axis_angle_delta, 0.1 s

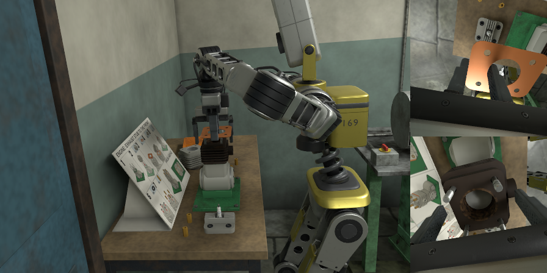R 359 -42 215, 0 0 -100, -100 0 0, 110. L 329 208 312, 0 0 -100, -1 -100 0, 31. Base. Camera 234 1195 616, 12 -95 -30, -99 -10 -8

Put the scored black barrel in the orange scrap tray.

right position: 0.0 0.0 -0.6; rotation: 0.58 -0.80 -0.13 0.1; gripper: 11.0
left position: 0.0 0.0 0.0; rotation: -1.00 -0.05 0.07 0.1; gripper: 2.5
base: 0.0 0.0 0.0
